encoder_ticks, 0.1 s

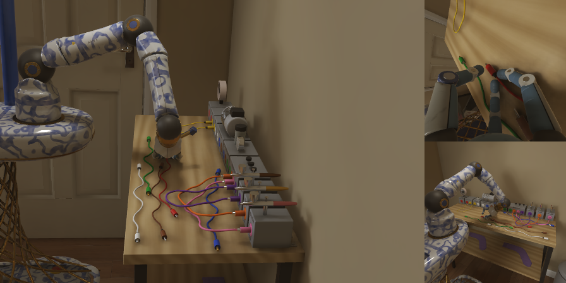R joints 2 62 -35 100 -106 -86 -166, 487 -7 17, 2 77 -64, -5 -64 -77, 23, tips 0 -32 147, 12 6 146, -12 6 146. Torso joints 531. Base. Camera 421 -1585 660, 13 93 -35, 99 -11 6
2068,2756,1655,3189,839,1068,156,23,0,-32,147,12,6,146,-12,6,146,531,0,0,2048

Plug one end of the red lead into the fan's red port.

2066,2755,1655,3190,840,1069,158,24,0,-32,146,11,10,147,-11,7,147,531,0,0,2048
